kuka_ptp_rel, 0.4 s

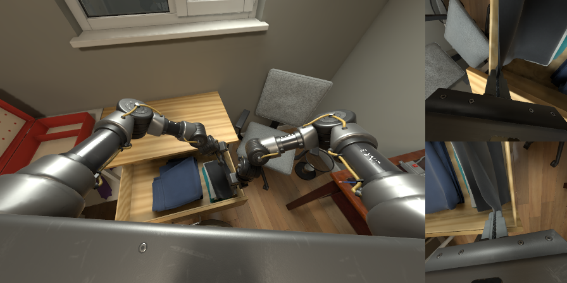R joints 72 17 -119 108 -51 -27 156, 373 -97 176, 2 15 -99, 31 -94 -14, 4. L joints 73 6 -120 81 -28 -28 -11, 557 -25 191, 40 -34 -85, -13 90 -42, 3. Torso joints 830. Base. Head 3 54. Camera 123 3 891, 58 3 -81, 5 -100 0

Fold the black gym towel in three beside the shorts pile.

R: PTP_REL {A1 -3.31, A2 -3.68, A3 0.64, A4 -5.61, A5 -6.67, A6 -2.30, A7 2.96}
R: GRIP(0.0)
L: PTP_REL {A1 -2.75, A2 -3.16, A3 -0.81, A4 -5.95, A5 2.04, A6 0.37, A7 -1.98}
L: GRIP(0.2)
SET_torso({t1 -1.0})
